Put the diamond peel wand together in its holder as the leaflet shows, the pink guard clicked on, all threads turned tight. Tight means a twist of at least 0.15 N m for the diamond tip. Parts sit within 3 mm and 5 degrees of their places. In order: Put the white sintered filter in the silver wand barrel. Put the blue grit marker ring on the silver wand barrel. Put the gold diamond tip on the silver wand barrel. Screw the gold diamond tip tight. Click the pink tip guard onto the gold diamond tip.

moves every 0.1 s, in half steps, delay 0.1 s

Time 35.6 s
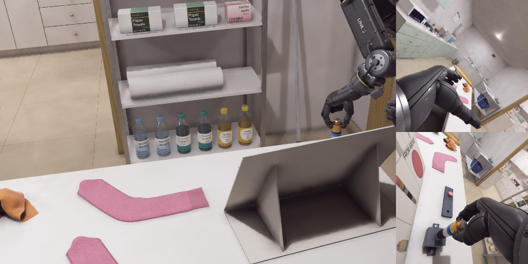C531 R585663523500600499409501542018t512522604i520553605m505553605r491536547l482535543e597574574 L597610458427500568568495573080t513510603i518411604m503411605r489410602l476412586e685673452

R501500504500514500500t500499500i500502500m500502500
Rt500499500i500502500m500502500
Rt500498500i500503500m500503500
Rt501496500i500505500m500506500r500500501l500500501
Rt501497500r500497503l501498502
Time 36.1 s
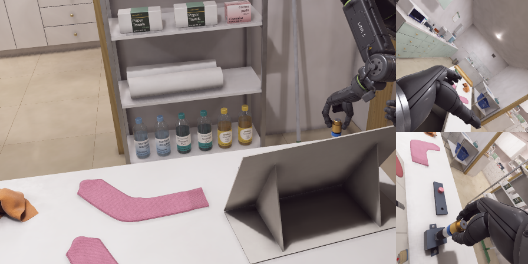C531 R585663523500600499418501557024t511519605i520556605m505556606r491536547l482535543e598575571 L596610458427500569568495573080t513510603i518411604m503411605r489410602l476412586e685673452

Rt501499500i500503500r500498505l500498504
Rr500499503l500499503
Rt500501500i500501500r500500502l500500502
Rr500500502l500500501
Rl500500501
Rr500500502l500500501
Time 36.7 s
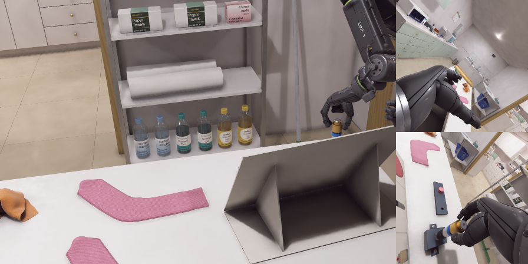C531 R585663523500600499418500557031t512517605i520561605m505561606r491534553l482533547e598575571 L596610458427500568568495573080t513510603i518411604m503411605r489410602l476412586e685673452

Rr500500502l501500501
Rl501500501
Rl500500501
Rr500500501l500500502
hold
R500500504
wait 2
R501498504
hold
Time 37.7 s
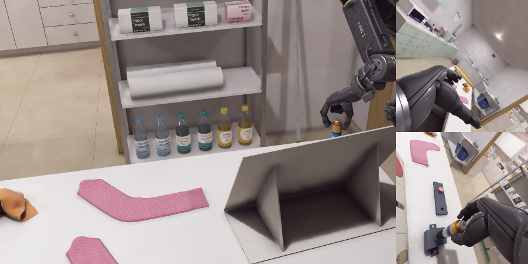C531 R585663523500600499418500557031t512517605i520561605m505561606r491534556l482533550e598575571 L596610458427500569568495573080t513510603i518411604m503411605r489410602l476412586e685673452

hold
R503498501502486499500
R504500499503470501500
R504500499503446501500e505486518
R502498499500426500500
R501498502500404500500
R501498502499386498500e456504587
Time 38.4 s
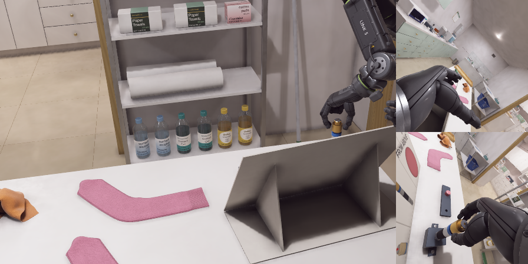C531 R586663523500600500406500535031t512517605i520561605m505561606r491534556l482533550e599573574 L596610458427500569568495573080t513510603i518411604m503411605r489410602l476412586e685673452

R501498502500376500500e440522606
R503498501500370500500
R503500503500368500500e454528616
R503500503499368498500e461536616
R503498503499370498500e460552614
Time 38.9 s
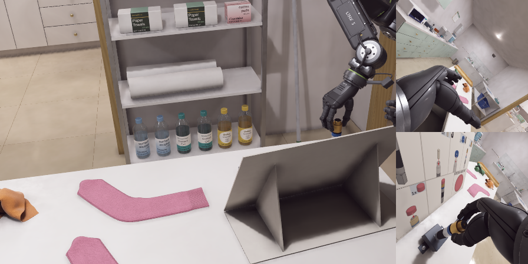C531 R586663523500600501412501452031t512517605i520561605m505561606r491534556l482533550e589576594 L596610458427500569568495573080t513510603i518411604m503411605r489410602l476412586e685673452

R501498504497372499500e457572606
R500498504497378499500e467566581
R496498501496384500500e464584563
R497498499496384500500e457616551
R499498498497380497500
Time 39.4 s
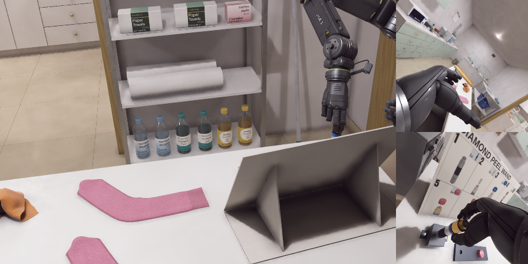C531 R586663523499600502482502402031t512517605i520561605m505561606r491534556l482533550e582587613 L596610458427500569568495573080t513510603i518411604m503411605r489410602l476412586e685673452

R501500502499374496500
R501498504498368494500
R503498503498366494500e480574437
R505498502498366494500e488544413
R506498500499388496500
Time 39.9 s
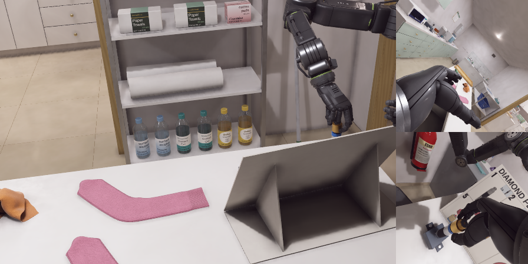C531 R585663523498600501564502423031t512517605i520561605m505561606r491534556l482533550e575610612 L596610458427500568568495573080t513510603i518411604m503411605r489410602l476412586e685673452

R506496500500428496500e499506436
hold
hold
Rt500505500i500495500m500494500
hold
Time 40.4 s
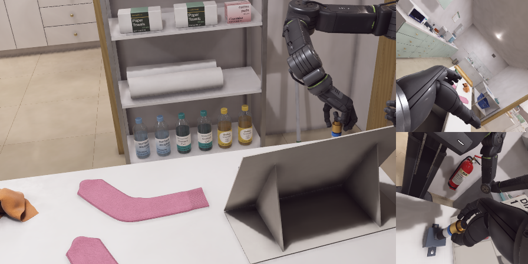C531 R586663523500600500593500464031t512517605i520561605m505561606r491534556l482533550e574612601 L596610458427500568568495573080t513510603i518411604m503411605r489410602l476412586e685673452

R501500502t500505500i500495500m500494500
Rt500505500i500495500m500494500
Rt500499500i500495500m500499500
Ri500497500m500500499
Rt501510498i500497499m500495498r500500499l500500499
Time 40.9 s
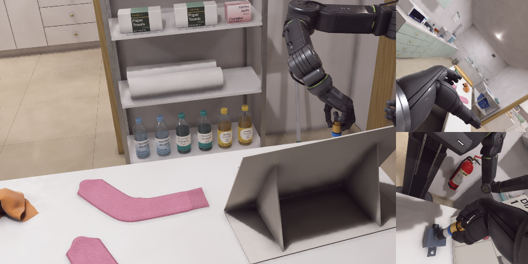C531 R586663523500600501593500464021t512520605i520554606m505555606r491534556l482533550e574612601 L596610458427500568568495573080t513510603i518411604m503411605r489410602l476412586e685673452

Rt502519495i499495498m500491497r500500497l500500498
Rt501515496i499496498m500493497l501500498
Rt501515496i499494498m500492497l501500498
R501500502498522501500t501516496r500500498l501501498
R501500502499562503500i499493498m499491497r500500498e501484549
